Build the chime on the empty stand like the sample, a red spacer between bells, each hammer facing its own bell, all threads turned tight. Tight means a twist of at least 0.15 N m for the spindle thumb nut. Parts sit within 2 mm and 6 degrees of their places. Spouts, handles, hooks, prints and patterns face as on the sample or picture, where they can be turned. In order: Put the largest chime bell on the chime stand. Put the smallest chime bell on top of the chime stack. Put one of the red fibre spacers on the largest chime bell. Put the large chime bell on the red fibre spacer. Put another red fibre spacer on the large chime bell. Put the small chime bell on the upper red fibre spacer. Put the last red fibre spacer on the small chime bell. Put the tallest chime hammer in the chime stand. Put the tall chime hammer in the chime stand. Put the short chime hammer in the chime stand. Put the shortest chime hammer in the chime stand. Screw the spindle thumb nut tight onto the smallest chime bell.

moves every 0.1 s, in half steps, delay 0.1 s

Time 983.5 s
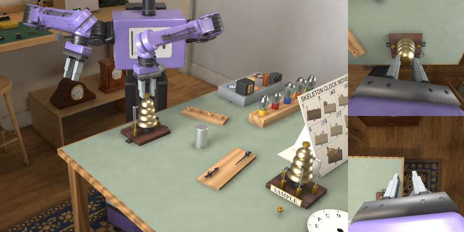C529 R404673629476591468421500561034e356635702 L476692634500600500424500436033e539635689

L499500502500384500500
L499500502500412500500
L500500500500446500500
hold
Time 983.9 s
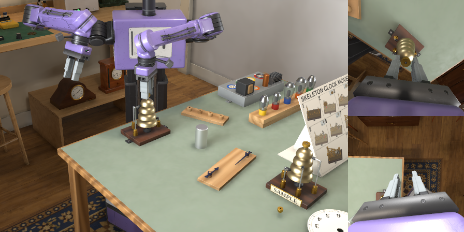C529 R404673629476591468421500561034e356635702 L476692634500600500474500403033e539635688

hold
L502500501500498500467
hold
hold
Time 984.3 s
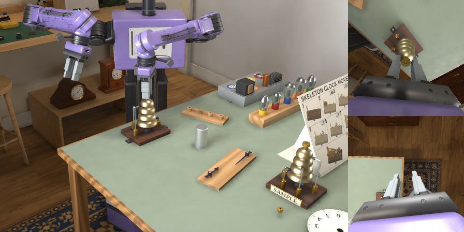C529 R404673629476591468421500561034e356635702 L476692634500600500481500402022e539635688

hold
L500500500500514500500
L500500500500542500500
L500500500500574500500
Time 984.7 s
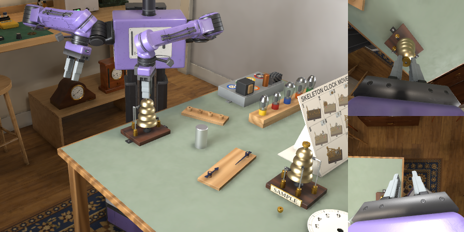C529 R404673629476591468421500561034e356635702 L476692634500600500474500403022e539635689

L500500500500604500500
L500500500500624500500
L500500500500634500500
L500500500500638500500
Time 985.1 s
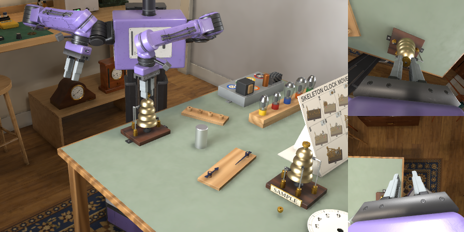C529 R404673629476591468421500561034e356635702 L476692634500600500423500436022e539635689

L500500500500638500500
L500500500500640500500
L500500500500640500500
L500500500500640500500
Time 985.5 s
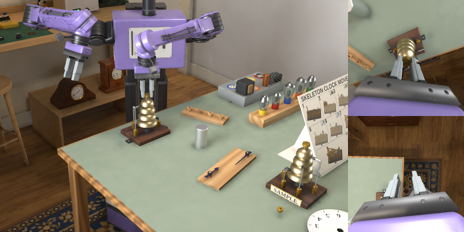C529 R404673629476591468421500561034e356635702 L476692634500600500400500506022e539635689

L500500500500640500500
L500500500500640500500
L500500500500640500500
L500500500500640500500
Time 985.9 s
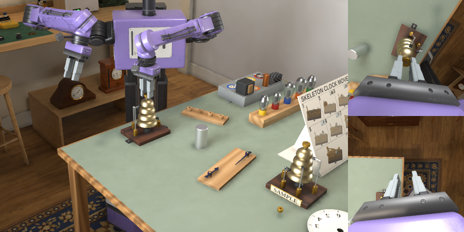C529 R404673629476591468421500561034e356635702 L476692634500600500432500574022e539634689

L500500500500640500500
L500500500500640500500
L500500500500638500500
L500500500501638498500
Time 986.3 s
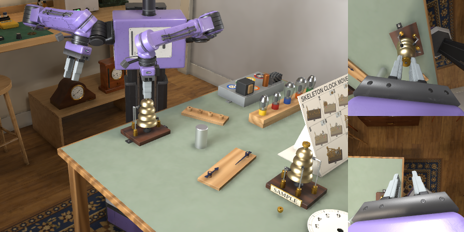C529 R404673629476591468421500561034e356635702 L476692634500600500502500600022e539634689

L500500500501640498500
L500500500500640500500
L500500500500640500500
L500500500500640500500
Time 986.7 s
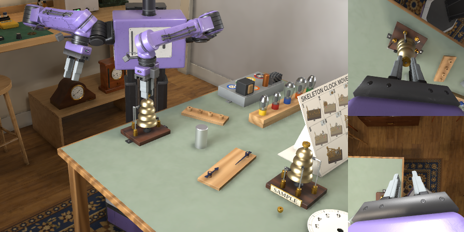C529 R404673629476591468421500561034e356635702 L476692634500600500570500571022e539634689

L500500500500642500500
L500500500500634500500
L500500500500622500500
L500500500498594499500
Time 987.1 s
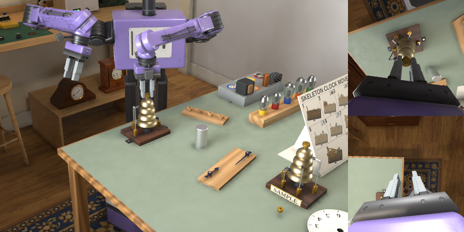C529 R404673629476591468421500561034e356635702 L476692634500600500600500507024e539634689

L500500500498558499500
hold
hold
hold
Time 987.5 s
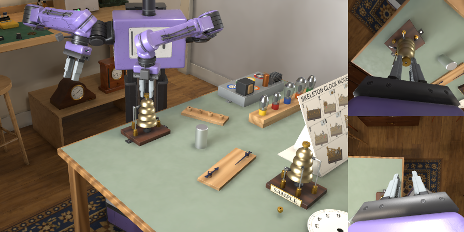C529 R404673629476591468421500561034e356635702 L476692633500600500598500483023e539634689

hold
L502502501500500500515
hold
hold
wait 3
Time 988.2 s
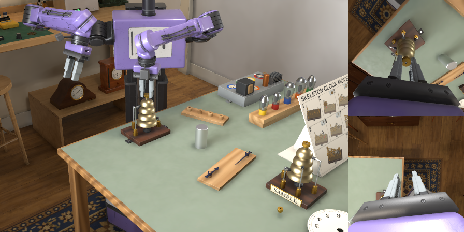C529 R404673629476591468421500561034e356635702 L476692634500600500598500482038e539634689

L500498500
L499488502
L499476502
L500460506
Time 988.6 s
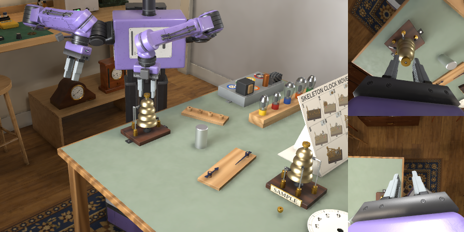C529 R404673628476591468421500561034e356635702 L476691634500600500598500482038e539633689

L506446511
L513430525
L517422536
L515438532e513454527
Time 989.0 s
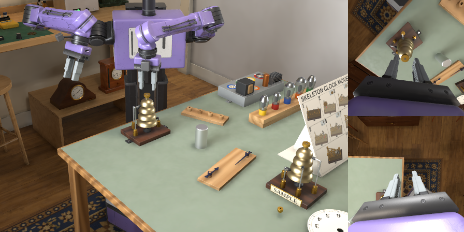C529 R404673628476591468421500561034e356635702 L477681636500600499598500482038e540628692

Le502462523
L505480512503500500540
L509466521502500501540e514480515
L518444531500498500540e522466527
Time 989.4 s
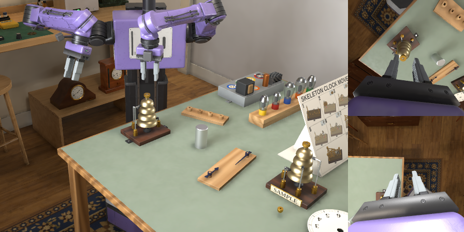C529 R404673629476591468421500561034e356635702 L479676639500600500598500482053e541624695

L521440534499498502512e522458535
L519450530e514460533
L510472519
hold
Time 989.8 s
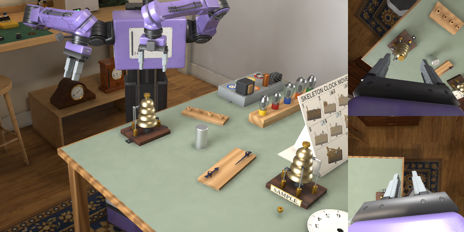C529 R404673629476591467421500561034e356635702 L482667645499600499599500483080e544617700

hold
hold
hold
hold
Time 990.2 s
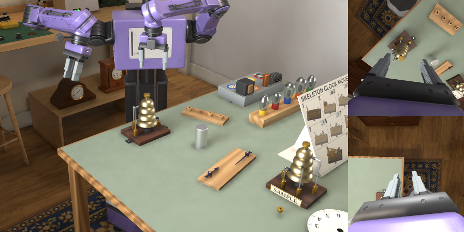C529 R404673628476591468421500561034e356635702 L482666645499600500599500483080e544617701

hold
hold
hold
hold
hold
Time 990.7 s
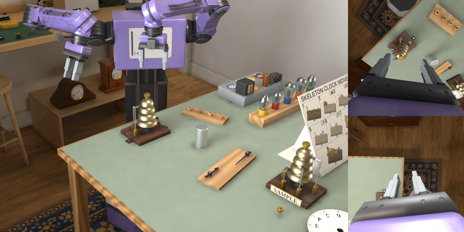C529 R404673628476591468421500561034e356635702 L481666645499600500599500483080e544617701

hold
hold
hold
hold
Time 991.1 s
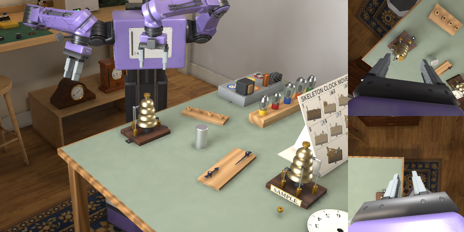C529 R404673629476591468421500561034e356635702 L482666645499600500599500483080e544617701

hold
hold
hold
hold
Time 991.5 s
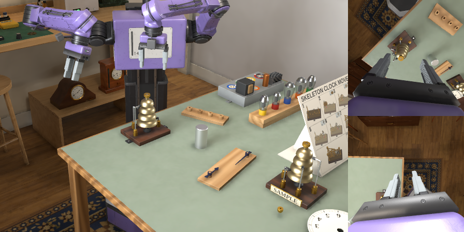C529 R404673629476591468421500561034e356635702 L482666645499600500599500483080e544617701

done
